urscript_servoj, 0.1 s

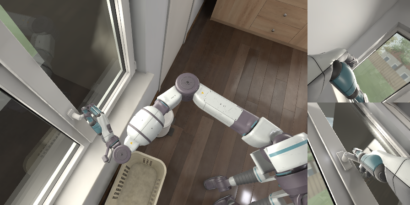R joints 114 64 -94 94 -15 -100 158, 844 -641 1184, 81 -58 -10, -46 -73 50, 0, tips 84 119 97, 32 79 115, 7 78 118. L joints 95 26 -8 126 53 -87 102, 650 92 1484, 32 -94 -14, -95 -31 -8, 119, tips 21 14 152, 30 -130 154, 6 -130 154. Torso joints 412. Camera 660 -251 2005, -18 -39 -90, -94 35 4
servoj([1.9932, 1.1159, -1.6331, 1.6425, -0.2536, -1.7395, 2.7538]) # right
rq_move(255) # right
set_thumb([0.084, 0.119, 0.097]) # right
set_index([0.032, 0.079, 0.115]) # right
set_middle([0.007, 0.078, 0.118]) # right
servoj([1.6578, 0.4471, -0.1423, 2.1932, 0.9224, -1.5239, 1.7862]) # left
rq_move(0) # left
set_thumb([0.021, 0.014, 0.152]) # left
set_index([0.030, -0.130, 0.154]) # left
set_middle([0.006, -0.130, 0.154]) # left
set_torso([0.412])

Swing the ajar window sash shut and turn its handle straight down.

servoj([1.8978, 1.0394, -1.4833, 1.5785, -0.2324, -1.7770, 2.8574]) # right
set_thumb([0.083, 0.118, 0.098]) # right
set_index([0.032, 0.077, 0.114]) # right
set_middle([0.007, 0.075, 0.117]) # right
servoj([1.6603, 0.4470, -0.1421, 2.1924, 0.9232, -1.5246, 1.7864]) # left
set_torso([0.411])
